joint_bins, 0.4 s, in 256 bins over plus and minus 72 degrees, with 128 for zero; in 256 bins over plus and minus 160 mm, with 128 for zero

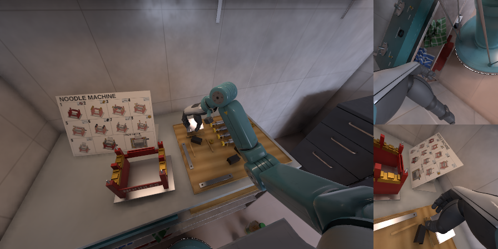R joints 42 16 -13 108 -143 99 172, 529 -167 962, 0 0 -100, 81 59 0, 34, tips 15 23 124, 21 72 126, 4 72 126. L joints -55 20 0 110 0 -35 1, 25 337 610, -38 27 -89, -88 21 43, 96, tips 15 12 123, 21 -106 124, 4 -106 125. Torso joints 300. Base. Head -17 43. Camera 150 -25 1360, 69 -22 -69, -30 -95 0

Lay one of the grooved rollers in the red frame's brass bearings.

118 138 145 124 124 121 128 90 128 128 128 128 128 128 128 128 128 128 128 128 128 128 128 128 255 128 128 128 128 128 128 128 128 128 128 128 128 128 128 128
